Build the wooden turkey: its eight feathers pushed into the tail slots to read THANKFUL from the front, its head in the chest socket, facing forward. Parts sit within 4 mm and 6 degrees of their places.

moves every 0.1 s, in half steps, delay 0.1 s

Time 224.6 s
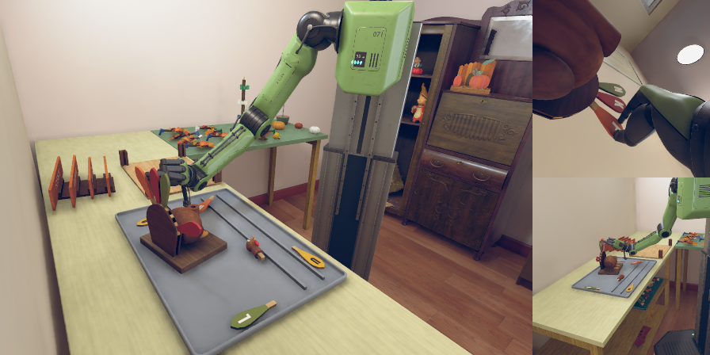C522 R433573426428478435567451443006t513532624i515562626m506543570r490540562e496555514

Rt502505499i501495499
R499500497500500500500t502508498i501492498m500500499r500501499
R500504496497502503500t502509498m500500497r500501497
R501508494490506507500t502508498
R501512492493506506500i501493498m500500497r500500497
R503510493497504503500t502506499i501494498m500501498
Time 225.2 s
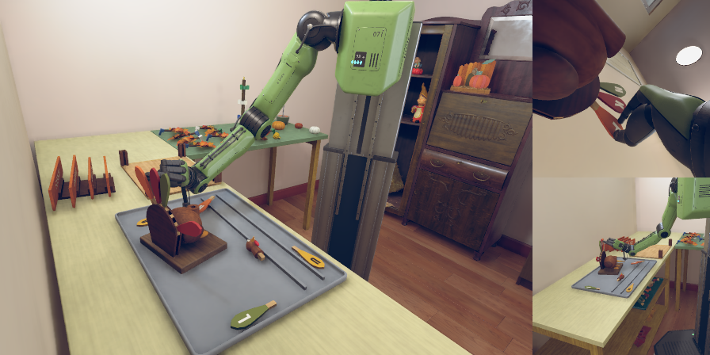C522 R433574426427474437567451444006t513532624i515562626m507544568r490541560e496555510

R503510493497504501500t503505499i501495498r500501500
R502510495t503505499i501496499m500500501r500500501
Rr500500502
Rt502506498i501494498
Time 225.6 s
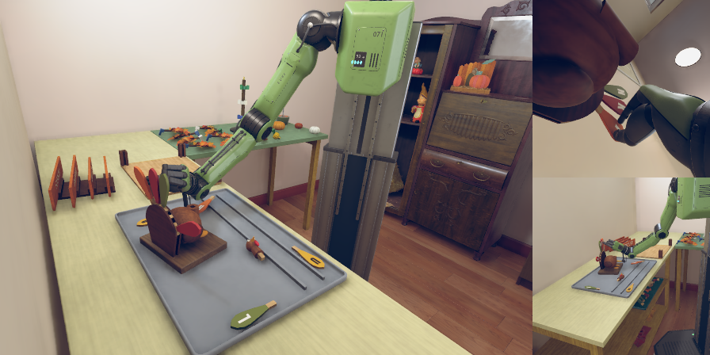C522 R434576425426471440566451443005t514533624i516562625m507544567r490542559e497556506

Rr500500499
Rm500500499r500500499
R499500497500500500500t502507498i501492498
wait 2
R499504497497502501500m500500501r500500501
